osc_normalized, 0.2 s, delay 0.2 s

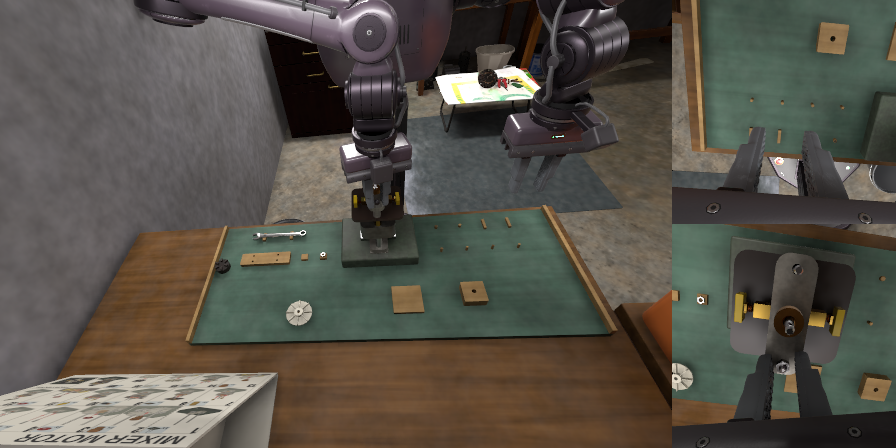R 435 -24 196, 0 0 -100, -25 97 0, 17. L 451 227 230, 0 0 -100, 3 -100 0, 30. Base. Camera 879 -22 623, -66 -13 -74, -6 99 -13

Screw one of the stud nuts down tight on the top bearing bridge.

[-0.002, -0.002, -0.002, 0.013, 0.003, 0.625, 0.69, 0.000, 0.000, 0.000, 0.000, 0.000, 0.000, 0.46, 0.000, 0.000, 0.000]
